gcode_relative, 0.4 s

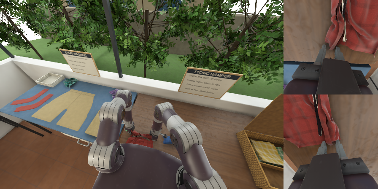R 332 -13 22, 1 0 -100, 100 8 1, 32. L 337 220 20, 0 -1 -100, -99 15 0, 32. Base. Head 15 48. Camera 19 22 956, 64 17 -75, 26 -97 0

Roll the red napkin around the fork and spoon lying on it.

T1 G91 G1 X0.2 Y-0.4 Z0.2 A0.0 B0.0 C0.0 S22.0
T2 G91 G1 X0.1 Y-0.4 Z-0.1 A0.0 B0.0 C0.0 S20.9
